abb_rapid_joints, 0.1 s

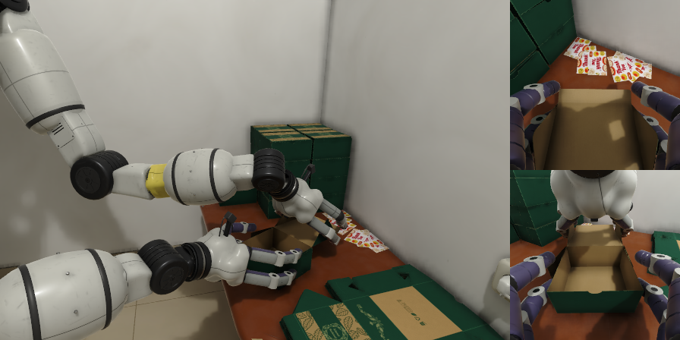R joints 29 -5 -58 63 -154 11 -95, 762 340 74, 56 77 -31, 81 -59 0, 149, tips 29 -87 235, 29 87 234, -29 88 234, -29 -88 234. L joints 28 -4 2 74 -40 -73 145, 896 521 76, 42 57 -71, 81 -59 0, 132, tips 29 80 235, 29 -78 235, -29 -79 234, -29 79 234. Torso joints 427. Camera 853 -426 594, -16 92 -34, 98 18 2
T_ROB_R: MoveAbsJ [29.4,-5.2,-57.8,62.5,-153.6,11.1,-95.3], vmax, fine, tool0;
T_ROB_R: g_MoveTo 148.7;
T_ROB_R: Set_thumb [29.5,-87.0,234.8];
T_ROB_R: Set_index [29.5,87.3,234.5];
T_ROB_R: Set_middle [-29.5,87.9,234.4];
T_ROB_R: Set_ring [-29.5,-87.7,234.3];
T_ROB_L: MoveAbsJ [27.7,-3.9,2.4,74.0,-40.5,-72.9,144.7], vmax, fine, tool0;
T_ROB_L: g_MoveTo 132.3;
T_ROB_L: Set_thumb [29.5,79.8,234.8];
T_ROB_L: Set_index [29.5,-78.1,234.6];
T_ROB_L: Set_middle [-29.5,-78.9,234.3];
T_ROB_L: Set_ring [-29.5,78.9,234.4];
Set_torso [427.1];

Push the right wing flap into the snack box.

T_ROB_R: MoveAbsJ [29.5,-5.1,-58.0,62.6,-153.4,11.1,-95.3], vmax, fine, tool0;
T_ROB_R: Set_thumb [29.5,-87.1,234.8];
T_ROB_R: Set_index [29.5,87.3,234.2];
T_ROB_R: Set_middle [-29.5,71.9,235.4];
T_ROB_R: Set_ring [-29.5,-73.8,235.3];
T_ROB_L: MoveAbsJ [28.5,-3.2,2.2,75.7,-39.3,-74.8,143.1], vmax, fine, tool0;
T_ROB_L: Set_thumb [29.5,79.8,233.8];
T_ROB_L: Set_index [29.5,-80.2,234.5];
T_ROB_L: Set_middle [-29.5,-79.9,234.3];
T_ROB_L: Set_ring [-29.5,79.9,234.4];
